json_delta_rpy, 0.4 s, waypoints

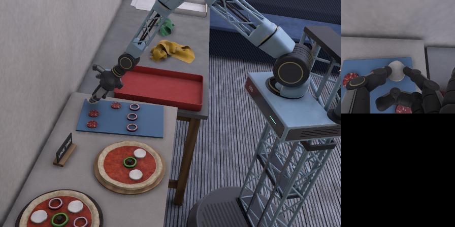R 786 -403 72, 54 -19 -82, -34 -94 -1, 26, tips 0 -27 175, 30 128 154, 0 22 181, -30 -25 119. Camera 908 1061 1162, -26 -74 -62, -96 24 12

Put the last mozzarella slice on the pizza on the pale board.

{"arm": {"position": {"x": -17.4, "y": 146.4, "z": 18.0}, "rotation": {"roll": -0.3, "pitch": 0.1, "yaw": 2.7}, "grip": 0.07, "thumb": {"thumb_x": 0.0, "thumb_y": 3.9, "thumb_z": -0.9}, "index": {"index_x": 0.0, "index_y": 1.0, "index_z": -1.0}, "middle": {"middle_x": 0.0, "middle_y": -6.1, "middle_z": -1.8}, "ring": {"ring_x": 0.0, "ring_y": 0.4, "ring_z": -0.2}}}
